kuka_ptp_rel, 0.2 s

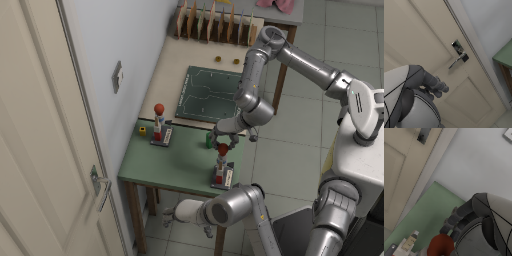R joints 97 35 -67 113 -114 90 -92, 500 66 168, 0 3 -100, 99 17 0, 30, tips 15 27 134, 27 74 136, 6 73 135, -11 47 60. L joints 9 97 38 117 98 -96 34, 454 500 375, 0 0 -100, -100 0 0, 104, tips 9 10 133, 25 -112 135, 6 -113 135, -11 -113 131. Torso joints 609. Base. Camera 234 1039 1566, 23 -57 -79, -92 -38 1

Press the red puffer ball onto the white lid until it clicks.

R: PTP_REL {A1 -0.41, A2 -0.02, A3 -0.39, A4 0.85, A5 -0.94, A6 -0.24, A7 0.64}
R: GRIP(15.4)
